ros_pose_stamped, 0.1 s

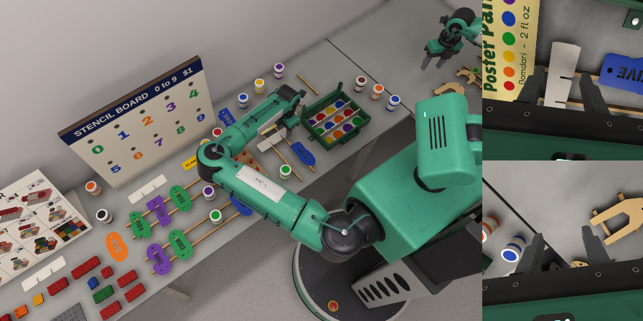R 401 -549 145, 0 4 -100, -44 -90 -4, 52. L 550 48 49, 1 0 -100, -100 -2 -1, 49. Base. Camera 4 526 1221, 40 -20 -89, -55 -83 -7
right_pose: {position: {x: 0.4005, y: -0.5489, z: 0.1447}, orientation: {x: -0.974, y: 0.224, z: 0.005, w: 0.021}}
right_gripper: {position: 0.0518}
left_pose: {position: {x: 0.5503, y: 0.0482, z: 0.0490}, orientation: {x: -0.715, y: 0.699, z: -0.004, w: 0.003}}
left_gripper: {position: 0.0491}
base: {forward: 0.0000, left: 0.0000, turn_left: 0.000}

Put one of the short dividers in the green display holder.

right_pose: {position: {x: 0.4027, y: -0.5057, z: 0.1563}, orientation: {x: -0.984, y: 0.163, z: 0.012, w: 0.070}}
left_pose: {position: {x: 0.5502, y: 0.0495, z: 0.0270}, orientation: {x: -0.717, y: 0.697, z: -0.005, w: 0.002}}
